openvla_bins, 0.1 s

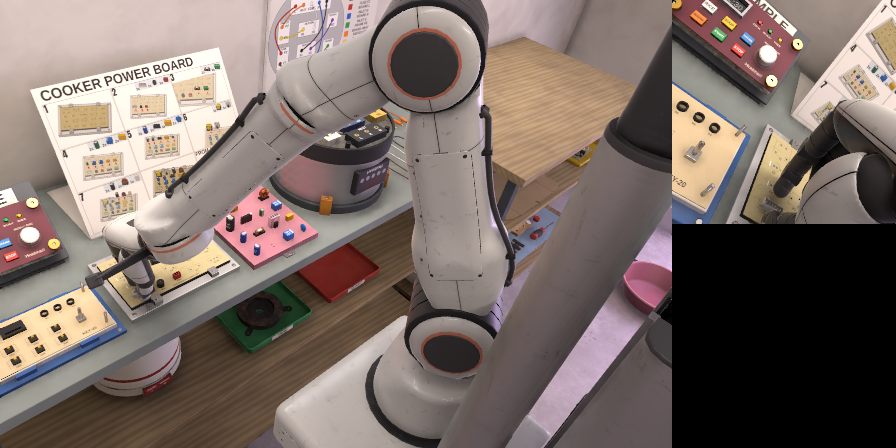R -349 107 962, -13 69 71, -63 -61 48, 5, tips 21 47 177, 22 86 178, 9 61 105, -14 57 94, -31 56 84. Base. Camera 780, 15 -76 -64

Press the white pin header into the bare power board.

127 127 128 126 128 127 10 128 128 128 128 128 128 128 128 128 128 128 128 128 128 128 128 128 128
